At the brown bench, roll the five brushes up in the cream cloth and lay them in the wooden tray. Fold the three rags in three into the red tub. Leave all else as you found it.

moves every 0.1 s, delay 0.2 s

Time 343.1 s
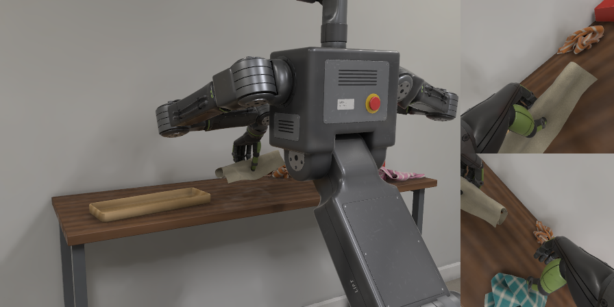C509 R588562641500600500434500575040t515519624i521574625m504574625r487575622l472577609e676519598 L523572614498600505540505409014t517470624i521440625m505442624r487441622l472441610e463527556

hold
hold
Lm500502499
hold
hold
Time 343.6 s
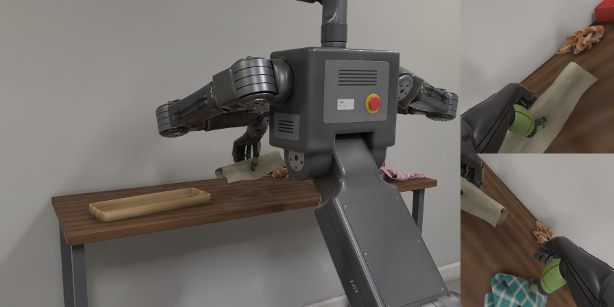C509 R588562641500600500434500575040t515519624i521574625m504574625r487575622l472577609e676519598 L523572614498600505540505409014t517470624i521440625m505442624r487441622l472441610e463527556

hold
hold
hold
hold
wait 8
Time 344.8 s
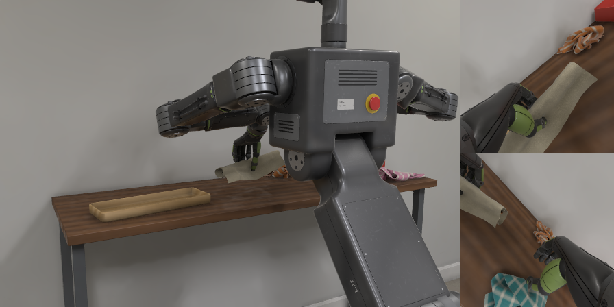C509 R588562641500600500434500575040t515519624i521574625m504574625r487575622l472577609e676519598 L523572614498600505540505409014t517470624i521440625m505442624r487441622l472441610e463527556

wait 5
L495498497
L490498495501501500500
L485498492502501500500
L480498490502501501500
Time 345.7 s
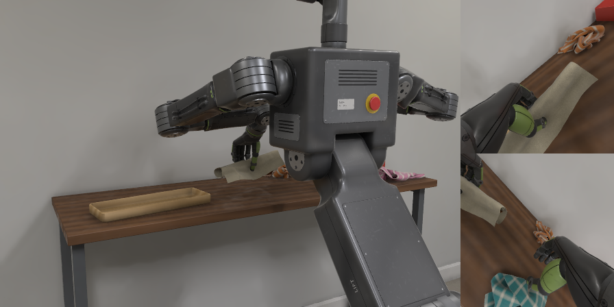C509 R588562641500600500434500575040t515519624i521574625m504574625r487575622l472577609e676519598 L521571613498600505540506409014t517470624i521440625m505442624r487441622l472441610e462526554

L474498488502501501500
L470498486502501501500
L468497485503500501500e477491470
L467497485503500501500
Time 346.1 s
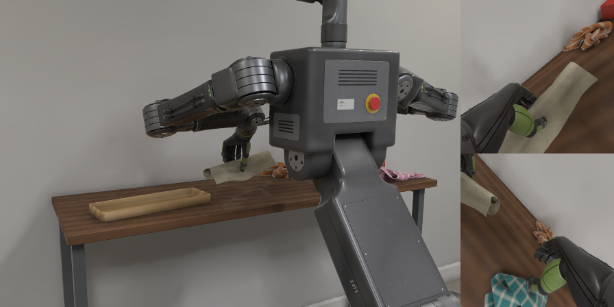C509 R588562641500600500434500575040t515519624i521574625m504574625r487575622l472577609e676519598 L510571609497600508538509408014t517470624i521440625m505442624r487441622l472441610e453525544

L466497484503501502500
L465497484
L465497484502501501500
L466497484503501501500e485487458
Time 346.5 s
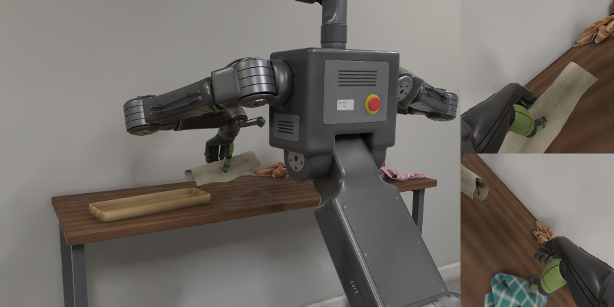C509 R588562641500600500434500575040t515519624i521574625m504574625r487575622l472577609e676520598 L496570603495599512538513408014t517470624i521440625m505442624r487441622l472441610e444521529

L466498484504501502500
L466499485503501502500
L466501484503501501500
L465501485503501501500
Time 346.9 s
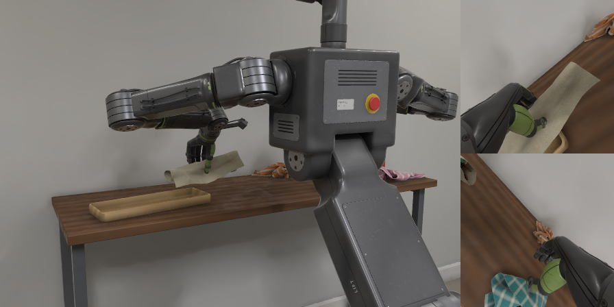C509 R587562641500600500434500575040t515519624i521574625m504574625r487575622l472577609e676519598 L481570597493598517536518408014t517470624i521440625m505442624r487441622l472441610e439517511

L466502484503501501500
L466502485504501501500
L466502485504501502500
L466501485503500502500
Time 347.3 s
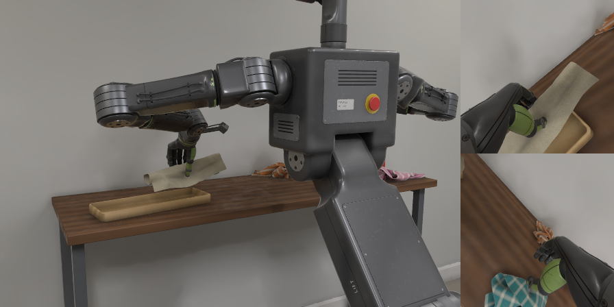C509 R587562641500600500434500575040t515519624i521574625m504574625r487575622l472577609e676520598 L466571591493597522534523409014t517470624i521440625m505442624r487441622l472441610e439512493

L468501485503500501500
L469501486503501501500
L474501488503501501500
L479501490502500501500
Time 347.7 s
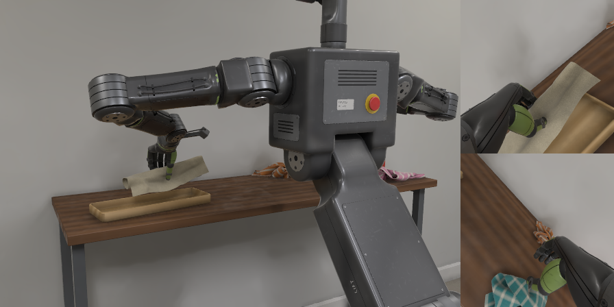C509 R587562641500600500434500575040t515519624i521574625m504574625r487575622l472577609e676520598 L452572585491596526532528410014t517470624i521440625m505442624r487441622l472441610e440508481

L484500492502500501500
L489499494
L495500497
L499499499
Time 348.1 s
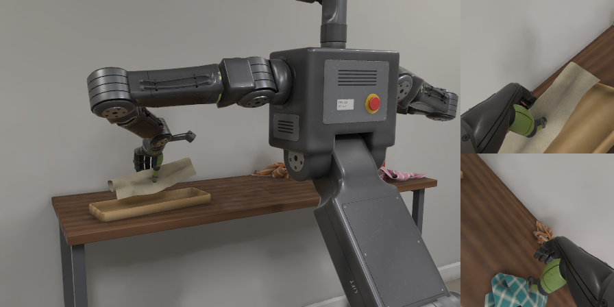C509 R587562641500600500434500575040t515519624i521574625m504574625r487575622l472577609e676520598 L444573582490595529532531410014t517470624i521440625m505442624r487441622l472441610e442506476

hold
hold
hold
hold
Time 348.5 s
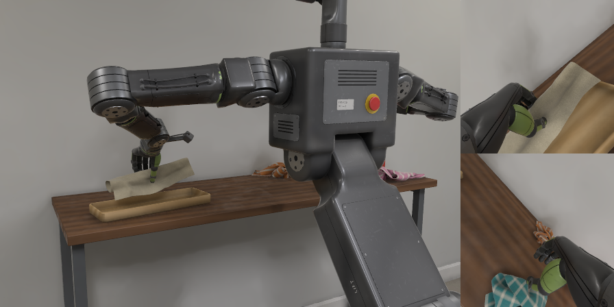C509 R587562641500600500434500575040t515519624i521574625m504574625r487575622l472577609e676520598 L444573581490595529532531410014t517470624i521440625m505442624r487441622l472441610e442506476

L501499500
L501499501
hold
hold
hold
L501499499
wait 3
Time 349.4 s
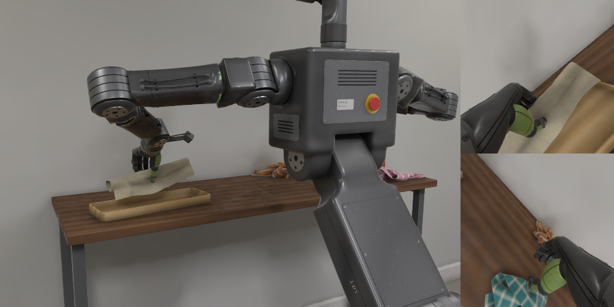C509 R587562641500600500434500575040t515519624i521574625m504574625r487575622l472577609e676520598 L444573582490595529532531410014t517470624i521440625m504442624r487441622l472441610e442506476

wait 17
Li500507498
hold
hold
hold
hold
hold
hold
hold
hold
hold
hold
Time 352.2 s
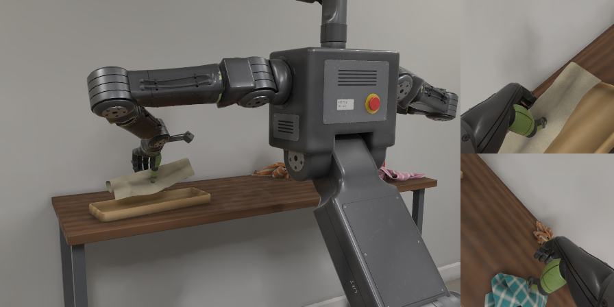C509 R587562641500600500434500575040t515519624i521574625m504574625r487575622l472577609e676520598 L444573582490595529532531410014t517470624i521440625m505442624r487441622l472441610e442506476

hold
hold
hold
hold
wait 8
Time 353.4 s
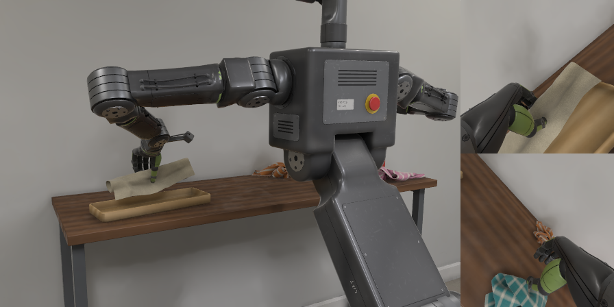C509 R587562641500600500434500575040t515519624i521574625m504574625r487575622l472577609e676520598 L444573582490595529532531410014t517470624i521440625m505442624r487441622l472441610e442506476

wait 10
L500499499501500501500
L500499499503500503500
L501500498504500505500
L502500498506499506500
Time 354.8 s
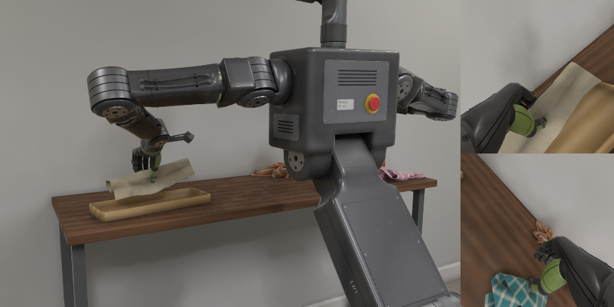C509 R587562641500600500434500575040t515519624i521574625m504574625r487575622l472577609e676520598 L444573582489595530532532411014t517470624i521440625m505442624r487441622l472441610e442506476

L501501499507499507500
L501501499508499508500
L501500499508499508500
L502500498508499508500
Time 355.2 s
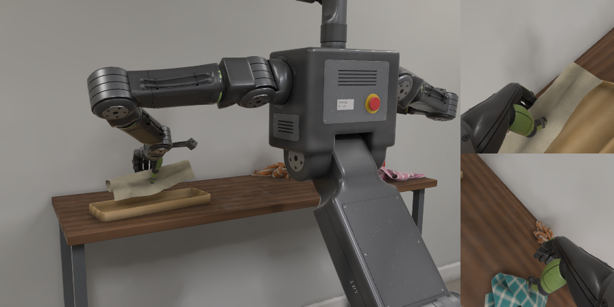C509 R587562641500600500434500575040t515519624i521574625m504574625r487575622l472577609e676520598 L444574582480590538529543414013t517470624i521440625m505442624r487441622l472441610e442507476

L502501498508499508500
L502502498508499508500
L501501499507499508500
L501501499507499508500
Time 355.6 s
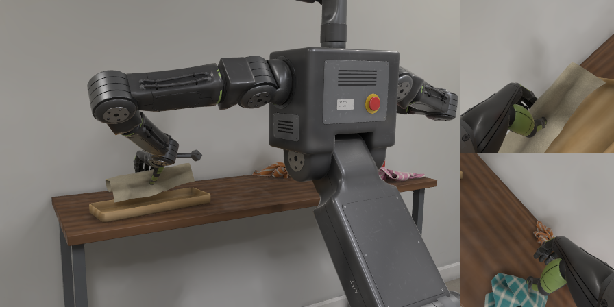C509 R587562641500600500434500575040t515519624i521574625m504574625r487575622l472577609e676520598 L444574581469582548525556421013t517470624i521441625m505442624r487442622l472441610e442510477

L501501498508499508500
L501502498508499508500
L501502498507499508500e498507509
L501501499506500507500
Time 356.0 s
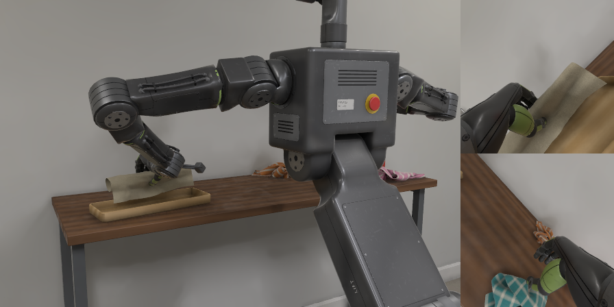C509 R587562641500600500434500575040t515519624i521574625m504574625r487575622l472577609e676520598 L444575581460572557519567428013t517470624i521441625m505442624r487442622l472441610e442513479

L501500500505500505500
L502501499503500503500
hold
hold
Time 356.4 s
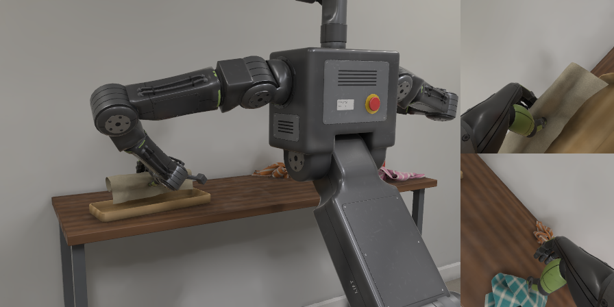C509 R587562641500600500434500575040t515519624i521574625m504574625r487575622l472577609e676520598 L444575581454563562513574434013t517470624i521441625m505442624r487442622l472441610e441516482

hold
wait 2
L499498499
hold
hold
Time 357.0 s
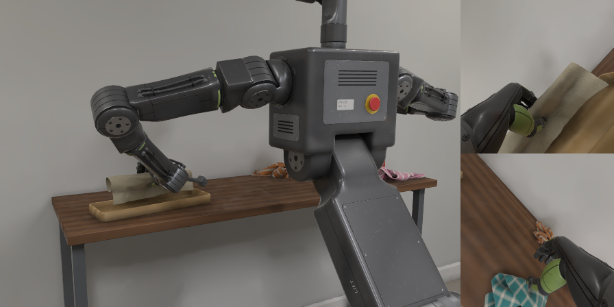C509 R587562641500600500434500575040t515519624i521574625m504574625r487575622l472577609e676520598 L444576581453562563512575435013t517470624i521441625m505442624r487442622l472441610e441516482

hold
hold
hold
hold
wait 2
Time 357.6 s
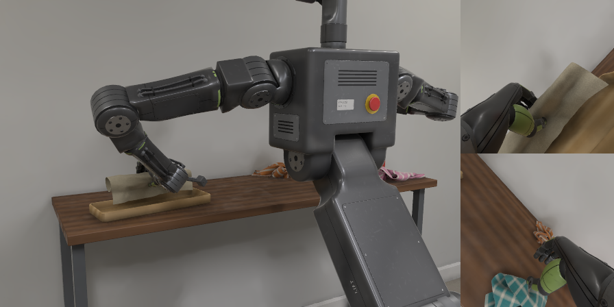C509 R587562641500600500434500575040t515519624i521574625m504574625r487575622l472577609e676520598 L443575581453562563512575435013t517470624i521441625m505442624r487442622l472441610e441516482

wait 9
L500499500
L500500501
L500502502
L500503502500499501500
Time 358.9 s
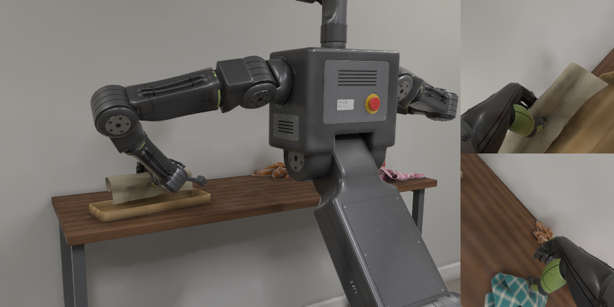C509 R587562641500600500434500575040t515519624i521574625m504574625r487575622l472577609e676520598 L443576581453562563512575435013t517470624i521441625m505442624r487442622l472441610e441516482

L500503502
L499503503
L499504503
L500504502
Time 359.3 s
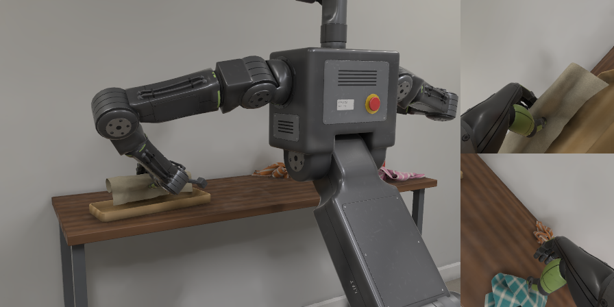C509 R587562641500600500434500575040t515519624i521574625m504574625r487575622l472577609e676520598 L443577582452562562512575435013t517470624i521441625m505442624r487442622l472441610e441518484

L500504502500500499500
L500504502
L500504501499499499500
L500504500497499499500
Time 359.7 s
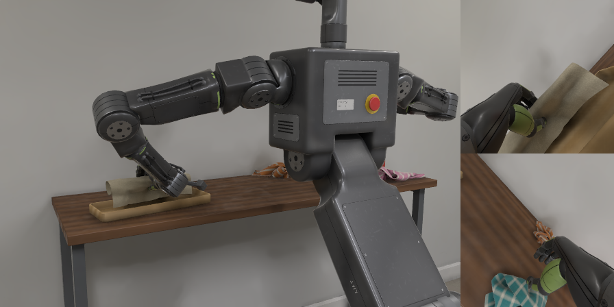C509 R587562641500600500434500575040t515519624i521574625m504574625r487575622l472577609e676520598 L443579583453562562513575435013t517470624i521441625m505442624r487442622l472441610e441519485

L501504499497500498500
L502503499497500498500
L502503498496500497500
L501502498496500497500
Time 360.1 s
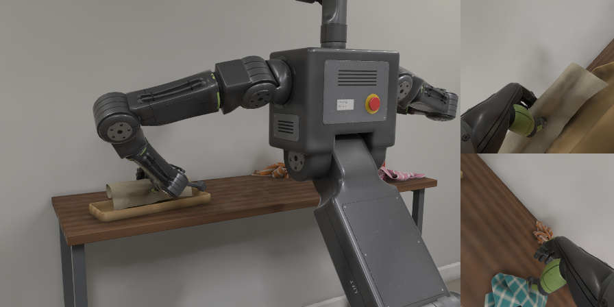C509 R587562641500600500434500575040t515519624i521574625m504574625r487575622l472577609e676520598 L443582584454565560515572432013t517470624i521441625m505442624r487442622l472441610e441520486

L501501498497500498500
L502500498497500498500
L502500497496500497500
L502500497496500497500
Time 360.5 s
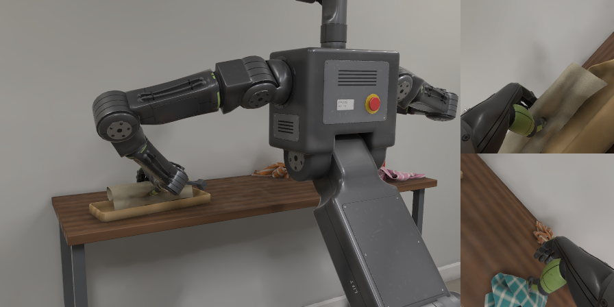C509 R587562641500600500434500575040t515519624i521574625m504574625r487575622l472577609e676520598 L443583583456570556517568429013t517470624i521441625m505442624r487442622l472441610e441518485

L502501497496500497500
L502501498496500497500
L502500498497500498500
L502499498497500498500
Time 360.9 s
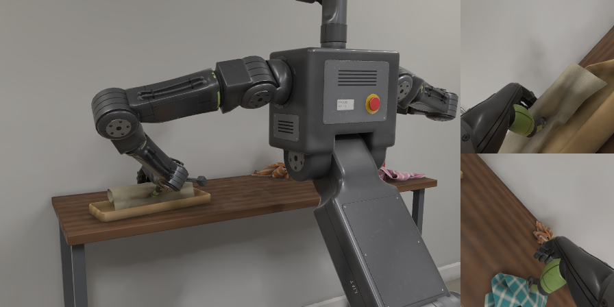C509 R587562641500600500434500575040t515519624i521574625m504574625r487575622l472577609e676520598 L444584582459575551520562425013t517470624i521441625m505442624r487442622l472441610e441517484

L501500498
L501500498498500499500
hold
hold
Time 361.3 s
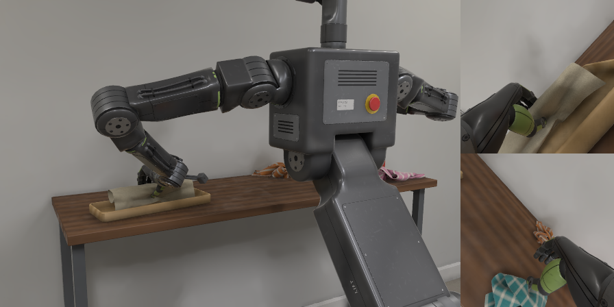C509 R587562641500600500434500575040t515519624i521574625m504574625r487575622l472577609e676520598 L445585581461578549522559422013t517470624i521441625m505442624r487442622l472441610e441516483

hold
hold
hold
hold
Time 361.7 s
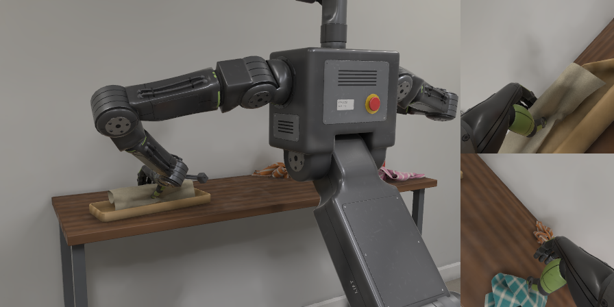C509 R587562641500600500434500575040t515519624i521574625m504574625r487575622l472577609e676520598 L445585581461579548522558422013t517470624i521441625m505442624r487442622l472441610e441516483

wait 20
L501499499499500499500
L501499499498500498500
L501499499498500498500
L501500498498500498500
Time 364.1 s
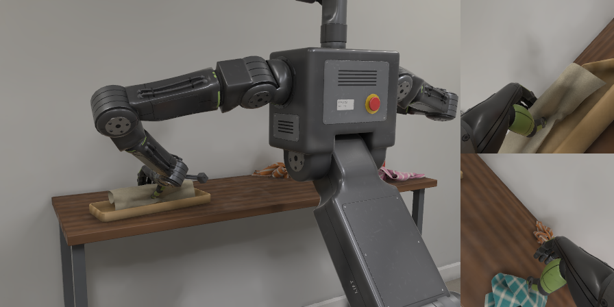C509 R587562641500600500434500575040t515519624i521574625m504574625r487575622l472577609e676520598 L445585580462580547523557421013t517470624i521441625m505442624r487442622l472441610e441515483

L501500497497500498500
L502500498496501498500
L502500498496501498500
L502500498497500497500
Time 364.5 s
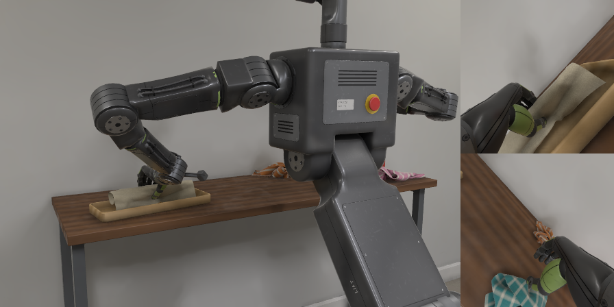C509 R587562641500600500434500575040t515519624i521574625m504574625r487575622l472577609e676520598 L445586580465583544524553419013t517470624i521441625m505442624r487442622l472441610e441514482

L502500497497500497500
L501500497496500497500
L501500498496500497500
L502500498496500498500
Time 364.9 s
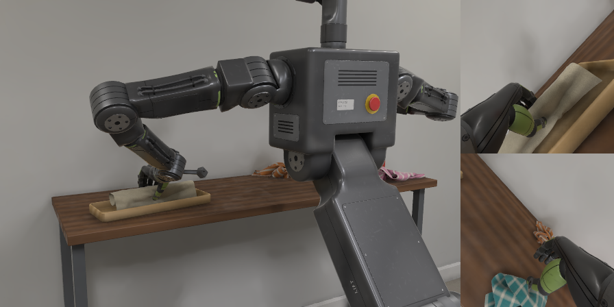C509 R587562641500600500434500575040t515519624i521574625m504574625r487575622l472577609e676520598 L446586579468586540526548416013t517470624i521441625m505442624r487442622l472441610e441513481

L502500498496500498500
L501500498496500497500
L501501498497500497500i500507498
L501501498497500498500
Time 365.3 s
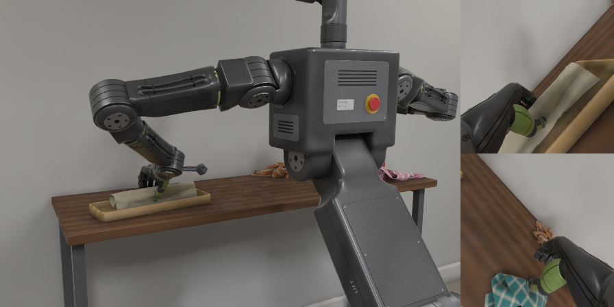C509 R587562641500600500434500575040t515519624i521574625m504574625r487575622l472577609e676520598 L447587578472590534527542413012t517470624i521441625m505442624r487442622l472441610e441512481

L501501498496500498500t499485496
L502500498496500497500
L502501498496500497500m500502500
L501501498496500498500i499507498
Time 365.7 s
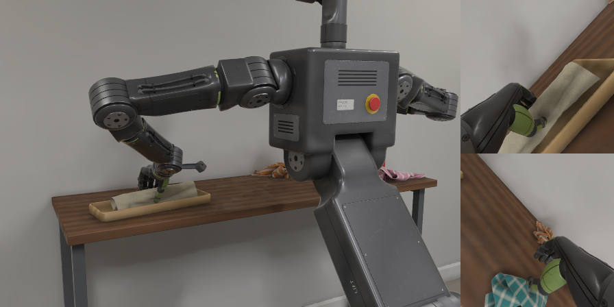C509 R587562641500600500434500575040t515519624i521574625m504574625r487575622l472577609e676520598 L447588577475592530529536411012t518469624i521442625m505442624r487442622l472441610e441512481

L501501499496501498500
L501501499496501498500t498485495m500503499
L501501498497500498500
L501502498497499498500t498487496m500502499
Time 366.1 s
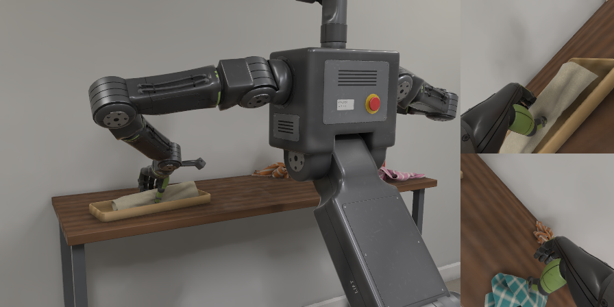C509 R587562641500600500434500575040t515519624i521574625m504574625r487575622l472577609e676520598 L448588576479595524529530409011t518469624i521442625m504443625r487442622l472442609e441511481

L501502499497500498500t498492498i500503500m500501500
L500499500500500500500
L499499500i500504499
L500500500500500500500t498490497i500505498
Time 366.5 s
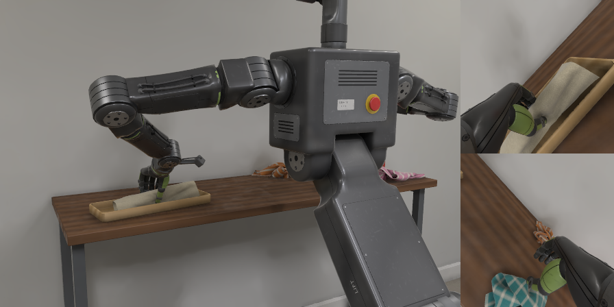C509 R588562641500600500434500575040t515519624i521574625m504574625r487575622l472577609e676520598 L448589576481596521530526408011t518469624i521442625m504443625r487442622l472442609e441511481

L500500500t498488497i500506498m500502499
Lt498487496
Lt499486496i500506498m500503499
Lt499485495i500507498
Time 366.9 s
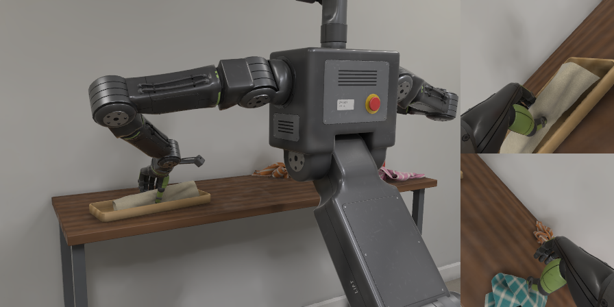C509 R587562641500600500434500575040t515519624i521574625m504574625r487575622l472577609e676520598 L448589576481596521530527409011t518469625i521442625m504443625r487442622l472442609e441511481

Lt499484495
hold
hold
hold
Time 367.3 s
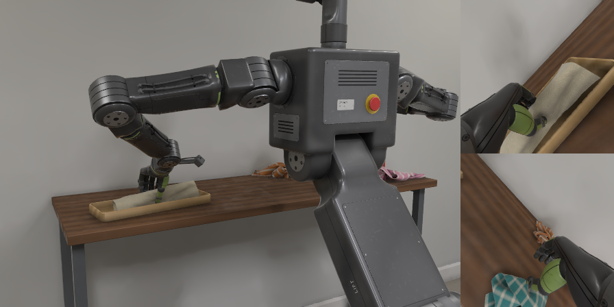C509 R587562641500600500434500575040t515519624i521574625m504574625r487575622l472577609e676520598 L448589576481596522530527409010t518469624i521442625m504443625r487442622l472442609e441511481

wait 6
L500500499499500500500i499507498
L501500498t498490497i499502499m500499500r500498500l500498500
L502499497t497500499i500494500m500492500r500492500l500495500
L503498496t497507500i500488500m500487500r500491500l500490500
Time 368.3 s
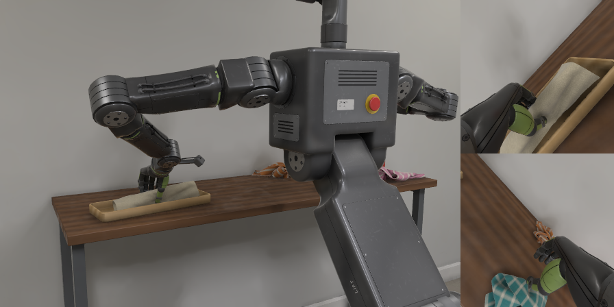C509 R587562641500600500434500575040t515519624i521574625m504574625r487575622l472577609e676520598 L448589576481596521530526408010t518469624i521442625m504443625r487442622l472442609e441511481

L503497495499500500500t497509500i500488500m500488500r500489500
L502497495499500499500m500493500r500493500l501491500
L502496497499500499500i500497500l500494500
L502496498498500499500t500501500
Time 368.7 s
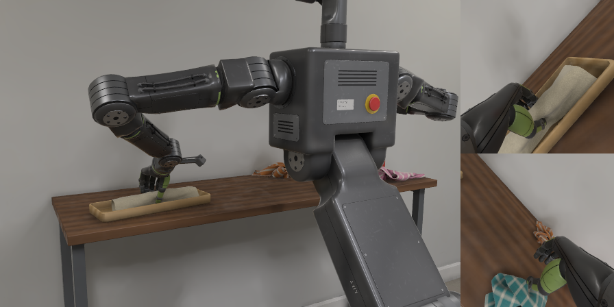C509 R587562641500600500434500575040t515519624i521574625m504574625r487575622l472577609e676520598 L449588574481596520531525408029t515475624i521431625m504430625r487431622l472432610e441510480

L501496498497500498500i500501500
L501497499497500498500
L501497499498500498500
L501496499498500498500
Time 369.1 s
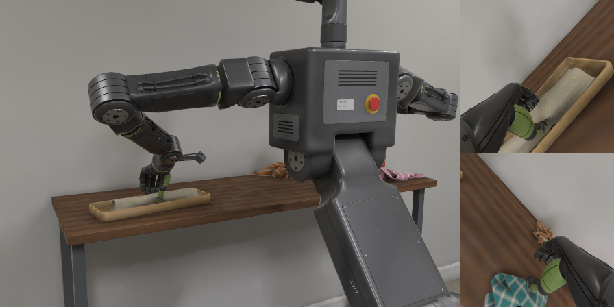C509 R587562641500600500434500575040t515519624i521574625m504574625r487575622l472577609e676520598 L450587573484597517531521407033t515477624i521429625m504429625r487429622l472427610e441509479

L501496498497500499500
L501497498497500499500
L501496499498500498500
L501495499498500498500
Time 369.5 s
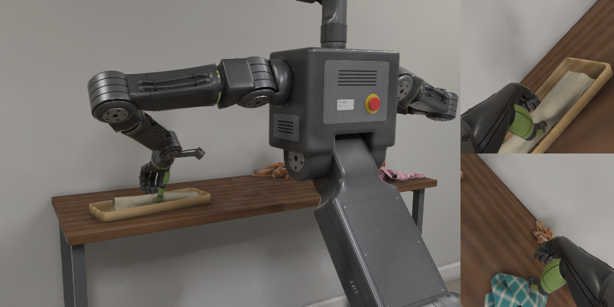C509 R587562641500600500434500575040t515519624i521574625m504574625r487575622l472577609e676520598 L450586573486598513531517407032t515477624i521430625m504429625r487429622l472427610e441508479

L501494498497500499500
L501492498497500499500
L502491499498500498500
L502491499
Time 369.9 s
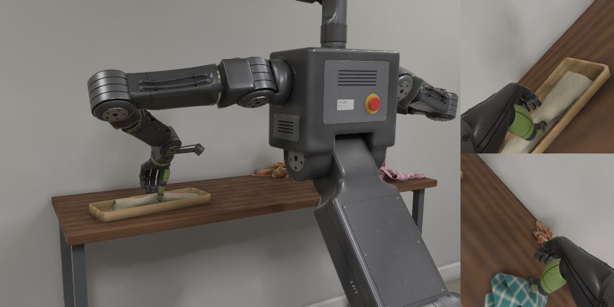C509 R587562641500600500434500575040t515519624i521574625m504574625r487575622l472577609e676520598 L450584572488599509532513406032t515477624i521430625m504429625r487429622l472427610e441507478

L501491499498500499500
L500491499498500499500
L501492499498500499500
L501494499499500499500
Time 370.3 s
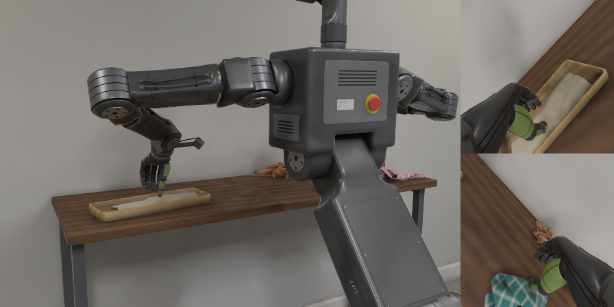C509 R587562641500600500434500575040t515519624i521574625m504574625r487575622l472577609e676520598 L451580572490599507532510406032t515477624i521430625m504429625r487429622l472427610e441506477

L501495500499500499500
L500496500
L500497500
hold
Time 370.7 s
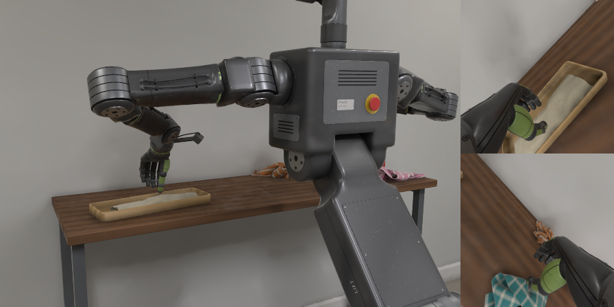C509 R587562641500600500434500575040t515519624i521574625m504574625r487575622l472577609e676520598 L451578572491599505532507406032t515477624i521430625m504429625r487429622l472427610e442506477

hold
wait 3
L501500499
hold
hold
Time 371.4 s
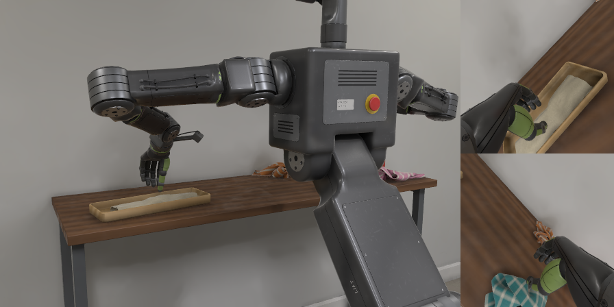C509 R587562641500600500434500575040t515519624i521574625m504574625r487575622l472577609e676520598 L451578572491599505532507406032t515477624i521430625m504429625r487429622l472427610e442506477

hold
L501493499t500509500i500491500m500491500r500491500l500491500
L501486500
L503479502
L506476504500500499500
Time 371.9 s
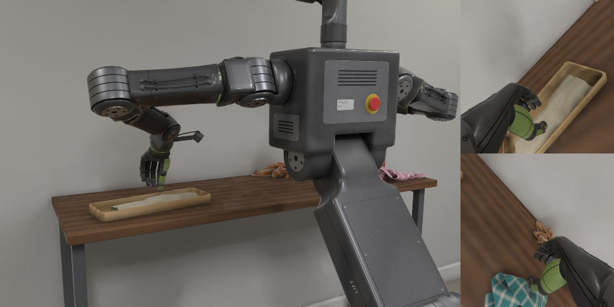C509 R587562641500600500434500575040t515519624i521574625m504574625r487575622l472577609e676520598 L451576571491599505532507406040t515481624i521425625m504425625r487424622l472422610e442505476

L515478512
L523484520499501499500
L529489526499501498500
L531491528499501498500
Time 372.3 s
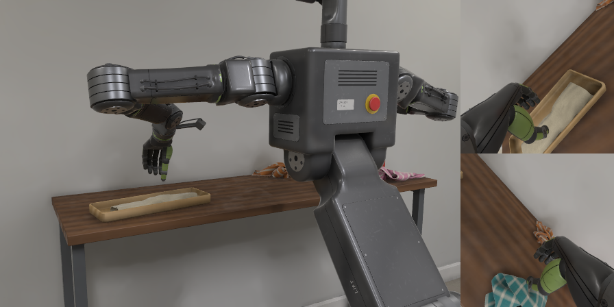C509 R587561641500600500434500575040t515519624i521574625m504574625r487575622l472577609e676520598 L456567575492600505532507406050t515486624i521421625m504420625r487420622l472418610e440506481

L532491529e493506546
L532491528499501499500
L532491528499501498500
L532492527
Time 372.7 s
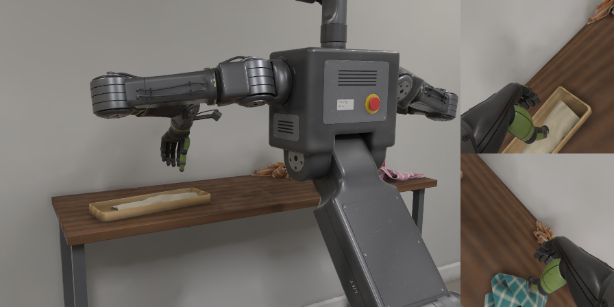C509 R587562641500600500434500575040t515519624i521574625m504574625r487575622l472577609e676520598 L469564587494600503531505405050t515486624i521421625m504420625r487420622l472418610e437509500

L531492527500501498500
L531491527500501498500
L531491527499501498500e510499545
L532492526499501498500
